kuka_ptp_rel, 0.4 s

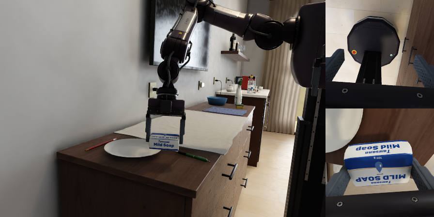R joints -11 113 -27 108 -31 11 90, 404 -475 884, 25 11 -96, -38 93 0, 89. L joints 134 7 -105 121 -59 32 -153, 305 -38 1054, 0 0 -100, 0 -100 0, 110. Torso joints 738. Camera 1005 -196 1083, -89 -43 -16, -44 90 5

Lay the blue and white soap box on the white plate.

R: PTP_REL {A1 1.43, A2 -0.57, A3 -8.52, A4 -12.20, A5 4.83, A6 8.91, A7 -6.20}
R: GRIP(78.0)
L: PTP_REL {A1 -0.08, A2 0.14, A3 -0.12, A4 0.17, A5 0.07, A6 -0.18, A7 -0.01}
SET_torso({t1 0.9})
